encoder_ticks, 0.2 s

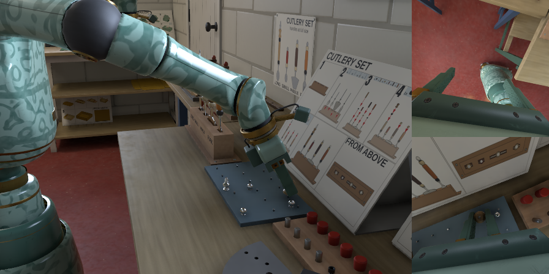R joints 94 52 -115 69 91 -45 -130, 634 -445 35, 45 -8 -89, -17 -99 0, 22. L joints 134 69 -128 127 -111 96 -156, 387 317 190, 0 0 -100, 0 -100 0, 110. Torso joints 303. Base. Camera 295 -1134 402, 22 92 -33, 97 -24 -1
3118,2637,735,2835,3086,1534,566,22,3575,2835,597,3488,780,3139,270,110,303,0,0,2048

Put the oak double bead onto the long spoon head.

3157,2656,738,2887,3082,1485,606,0,3575,2836,597,3488,780,3138,270,110,303,0,0,2048
